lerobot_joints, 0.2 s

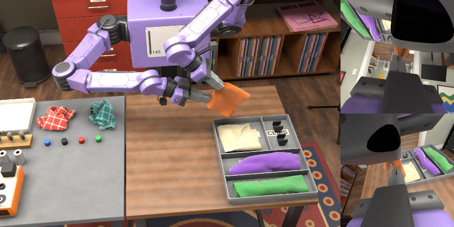R joints 82 38 102 112 -63 -37 -12, 448 99 186, 9 93 -35, 100 -10 0, 2. L joints 149 5 48 91 -8 -132 5, 452 143 249, 7 68 -73, -100 10 0, 4. Torso joints 617. Base. Camera 1461 -80 1177, -69 4 -72, 8 100 -2
{"right_j1.pos": 81.8, "right_j2.pos": 38.0, "right_j3.pos": 102.1, "right_j4.pos": 111.8, "right_j5.pos": -62.9, "right_j6.pos": -37.0, "right_j7.pos": -12.0, "right_grip.pos": 2, "left_j1.pos": 149.0, "left_j2.pos": 4.7, "left_j3.pos": 48.2, "left_j4.pos": 91.0, "left_j5.pos": -8.0, "left_j6.pos": -131.7, "left_j7.pos": 4.5, "left_grip.pos": 4, "t1.pos": 616.8, "forward.pos": 0.0, "left.pos": 0.0, "turn_left.pos": 0.0}

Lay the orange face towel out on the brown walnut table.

{"right_j1.pos": 81.6, "right_j2.pos": 37.8, "right_j3.pos": 102.2, "right_j4.pos": 111.5, "right_j5.pos": -62.8, "right_j6.pos": -37.1, "right_j7.pos": -12.3, "right_grip.pos": 17, "left_j1.pos": 149.0, "left_j2.pos": 4.7, "left_j3.pos": 48.2, "left_j4.pos": 91.0, "left_j5.pos": -8.0, "left_j6.pos": -131.8, "left_j7.pos": 4.6, "left_grip.pos": 4, "t1.pos": 616.8, "forward.pos": 0.1, "left.pos": 0.0, "turn_left.pos": 0.0}
